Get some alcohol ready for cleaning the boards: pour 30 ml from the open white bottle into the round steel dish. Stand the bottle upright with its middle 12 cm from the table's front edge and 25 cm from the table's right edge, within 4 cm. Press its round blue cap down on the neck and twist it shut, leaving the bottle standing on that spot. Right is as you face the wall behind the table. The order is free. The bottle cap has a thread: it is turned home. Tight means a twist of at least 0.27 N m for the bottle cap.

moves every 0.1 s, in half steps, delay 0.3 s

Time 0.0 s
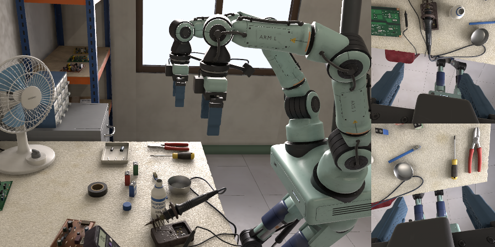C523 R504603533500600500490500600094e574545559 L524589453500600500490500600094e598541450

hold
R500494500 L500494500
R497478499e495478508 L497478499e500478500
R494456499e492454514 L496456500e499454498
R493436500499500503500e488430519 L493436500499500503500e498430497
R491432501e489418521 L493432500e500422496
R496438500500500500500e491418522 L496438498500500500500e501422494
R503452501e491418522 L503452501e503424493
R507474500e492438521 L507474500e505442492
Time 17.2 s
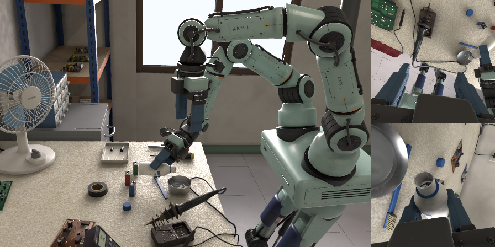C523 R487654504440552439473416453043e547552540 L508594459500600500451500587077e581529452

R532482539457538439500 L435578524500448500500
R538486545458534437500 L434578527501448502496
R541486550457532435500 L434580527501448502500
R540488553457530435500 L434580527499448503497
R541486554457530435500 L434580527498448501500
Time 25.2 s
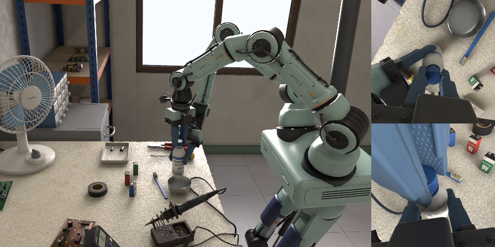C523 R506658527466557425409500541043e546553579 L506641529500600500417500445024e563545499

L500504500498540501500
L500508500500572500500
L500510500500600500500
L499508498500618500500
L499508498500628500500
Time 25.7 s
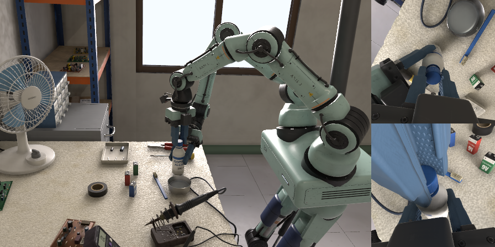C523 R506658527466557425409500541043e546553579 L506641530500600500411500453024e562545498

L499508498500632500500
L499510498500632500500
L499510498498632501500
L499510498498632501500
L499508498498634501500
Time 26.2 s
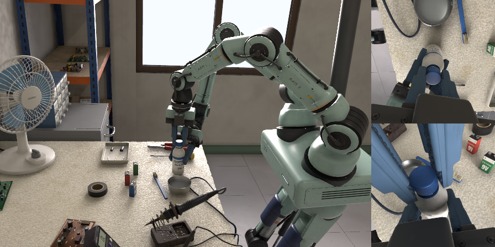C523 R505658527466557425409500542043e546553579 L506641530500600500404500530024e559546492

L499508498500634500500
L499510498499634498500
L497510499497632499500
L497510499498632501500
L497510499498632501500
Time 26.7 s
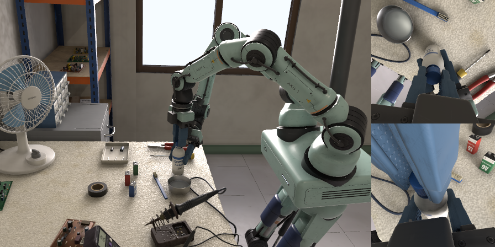C523 R505658527466557425409500542043e546553579 L507642529500600501462499592024e557548486

L497510499498632501500
L497512499498634501500
L497512499498634501500
L497512499498634501500
L497512499498632501500
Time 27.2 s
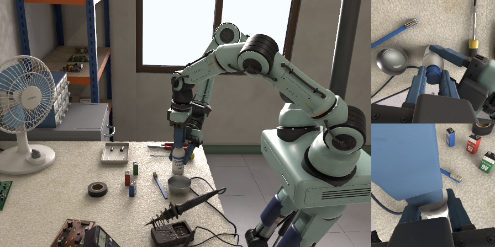C523 R506658527466557425409501542043e546553579 L507642529500600501546500589024e554551481

L497512499498632501500
L497512499498632501500
L497514499498634501500
L497514499498634501500
L497512499498634501500
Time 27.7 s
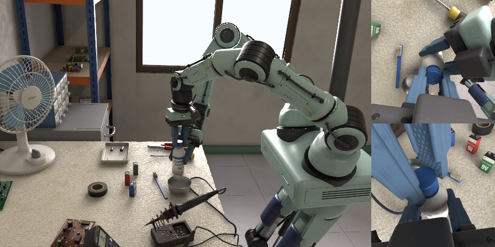C523 R506658527466557425409500542043e546553579 L506642529500600500598500520024e551554477

L498514501498630501500
L498514501498622501500
L498514501500610500500
L498514501500596500500
L498514501500576500500
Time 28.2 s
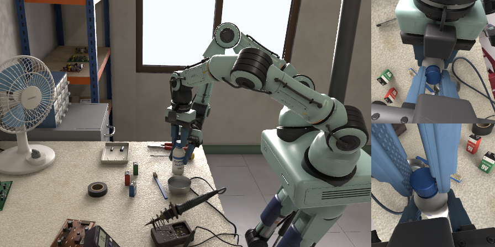C523 R506658527466557425409500542043e546553579 L506642529500600500579500438024e549558474

L500514500500550500500
hold
L500512500
hold
hold
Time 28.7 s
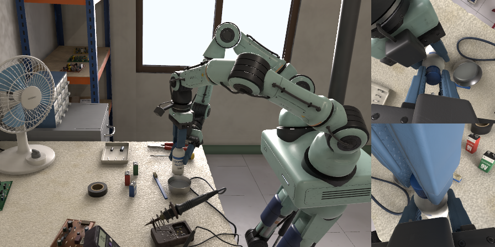C523 R505658527465557426410501543043e546553579 L506642529499600500537500407025e548560472

L500500500500500500500
hold
hold
hold
R500500500500498500529 L500500500500502500522
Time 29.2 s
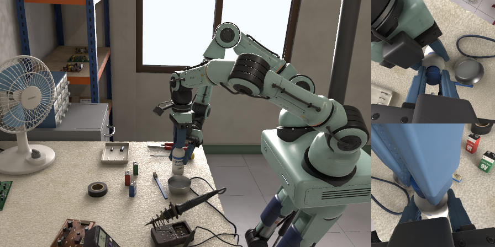C523 R505658527465557426409500543043e546553579 L506642529499600500536500407024e548560472

hold
hold
hold
hold
R504496507 L500494500500502500500
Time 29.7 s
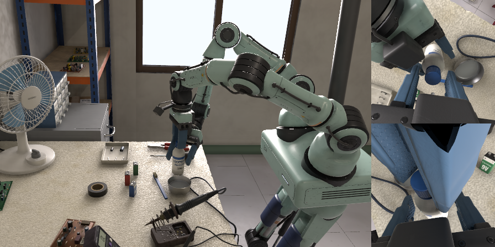C523 R505658527466557425409500542072e546553579 L506642529499600500535500407046e548560472

R510486520 L500480500500504500500
R516472537 L499454498
R522458554 L501426494
R526448571 L502404477
R527440585 L503394456
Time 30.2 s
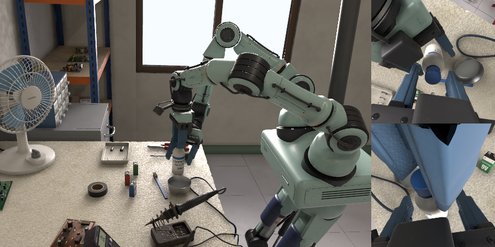C523 R506657529466557425409500541072e548551580 L506641529499600500534500406046e549559472

R521438586 L504398439
R518442581 L506410430
R514452567 L507428436
R510462553 L506446449
R506476536 L504466465
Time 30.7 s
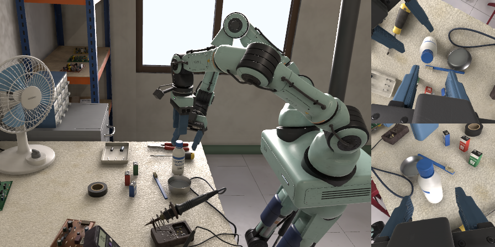C523 R511647543466557426409500542072e558542587 L506623523499600500534500406046e555549466

hold
hold
L501498497
hold
hold
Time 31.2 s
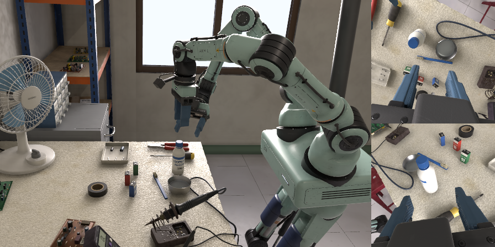C523 R512641551466557425409500542072e563539590 L507614515499600500534500406046e559545461

hold
hold
hold
hold
hold
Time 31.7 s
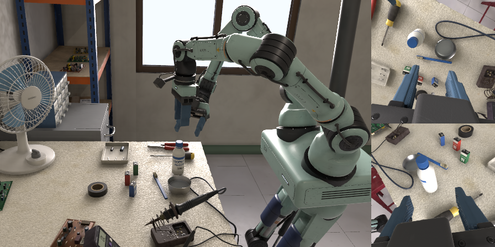C523 R512640551466557425409500541072e563539590 L507614514499600500534500406046e559545461

hold
hold
hold
hold
hold
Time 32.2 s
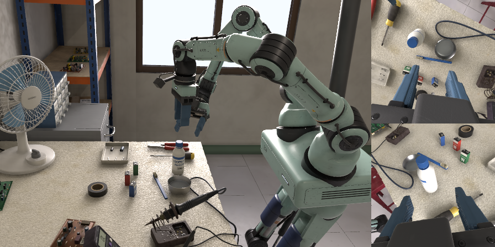C523 R512640551466557425409500541072e563539590 L507614514499600500534500406046e559545461

hold
hold
hold
hold
hold
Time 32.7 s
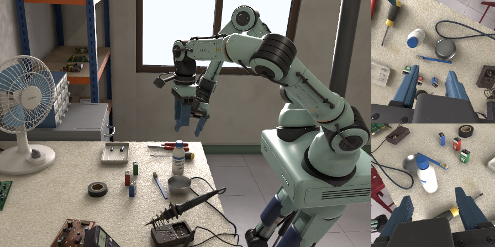C523 R512640551466557425409500541072e563539590 L507614514499600500534500406046e559545461

done
